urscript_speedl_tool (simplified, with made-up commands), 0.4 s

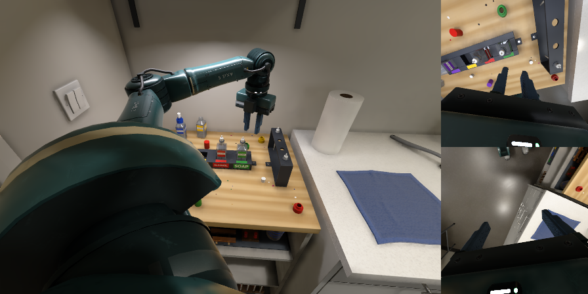R 378 177 3, 0 100 0, -50 0 87, 110. L 105 344 548, 0 100 0, 83 0 -56, 28. Base. Head 60 38. Camera 1416, 0 61 79, 100 0 0

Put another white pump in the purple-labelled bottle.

right: speedl(in_tool([0.000, 0.000, 0.000, 0.00, 0.00, 0.00]), a=5)
right: rq_move(0)
left: speedl(in_tool([0.037, 0.210, 0.045, 0.00, 0.00, 0.00]), a=5)
left: rq_move(191)
set_base([0.000, 0.000, 0.000])
set_head([0.00, 0.00])
